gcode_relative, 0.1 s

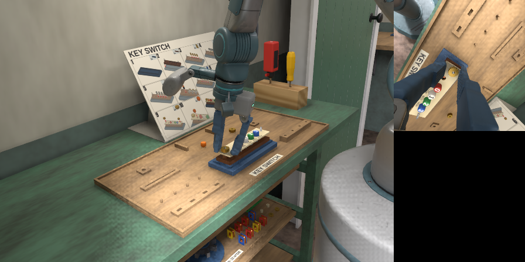R 433 146 69, 13 11 -99, 71 69 17, 29. Camera -243 485 442, 85 -35 -40, -41 -91 -6

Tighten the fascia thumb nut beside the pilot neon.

G91 G1 X-1.7 Y0.8 Z-0.1 A0.4 B0.1 C10.4 S29.0
